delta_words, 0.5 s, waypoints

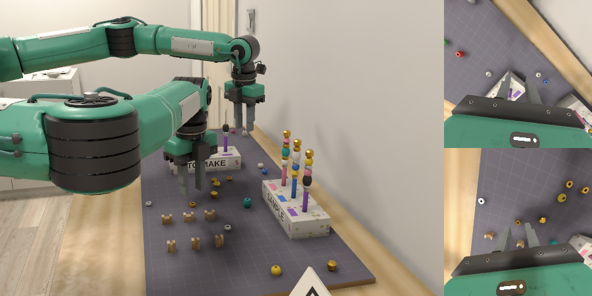R -65 390 793, 0 100 0, 75 0 66, 32. L 64 333 1071, 3 100 3, 69 0 -72, 32. Base. Camera 450, 0 35 94, 100 0 0

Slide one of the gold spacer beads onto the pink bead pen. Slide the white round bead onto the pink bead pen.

R near 1 tipaway 0 L right 46 down 55 near 60 tipaway 4 ccw 11 tipright 4 B500500500
